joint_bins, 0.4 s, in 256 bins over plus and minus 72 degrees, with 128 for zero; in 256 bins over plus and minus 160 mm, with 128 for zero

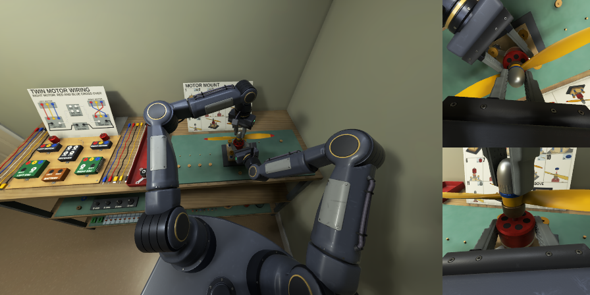R joints -11 63 16 110 -8 -53 -32, 545 115 115, 75 60 -26, 63 -78 1, 57. L joints 19 60 70 76 -69 95 -140, 543 114 191, 0 0 -100, 17 99 0, 27. Torso joints 569. Base. Head 20 52. Camera 45 27 717, 58 21 -79, 35 -94 0

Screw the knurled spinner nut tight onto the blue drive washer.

128 128 128 128 128 128 128 198 128 128 128 128 128 128 128 99 128 128 128 128 128 128
